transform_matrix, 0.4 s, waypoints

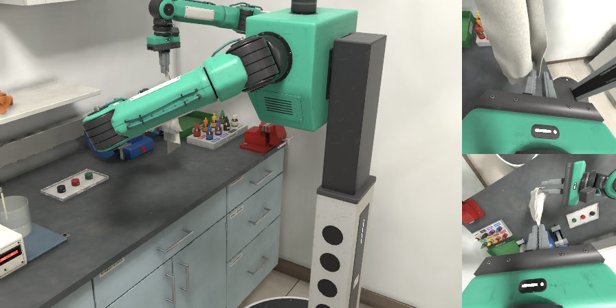R 585 -24 426, 0 0 -100, 25 97 0, 2. L 529 30 224, -33 -80 -50, -93 38 0, 14. Base. Camera -520 1298 832, 49 -78 -39, -85 -53 1
right matrix: -0.967 0.254 -0.001 0.585 0.254 0.967 0.005 -0.024 0.002 0.004 -1.000 0.426; gripper: 0.002
left matrix: -0.186 -0.925 -0.330 0.529 -0.461 0.379 -0.802 0.030 0.868 0.003 -0.497 0.224; gripper: 0.014
base: 0.000 0.000 0.000

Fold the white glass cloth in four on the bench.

right matrix: -0.967 0.253 -0.001 0.585 0.253 0.967 0.004 -0.023 0.002 0.004 -1.000 0.426; gripper: 0.000
left matrix: -0.187 -0.926 -0.329 0.529 -0.462 0.378 -0.802 0.030 0.867 0.002 -0.498 0.224
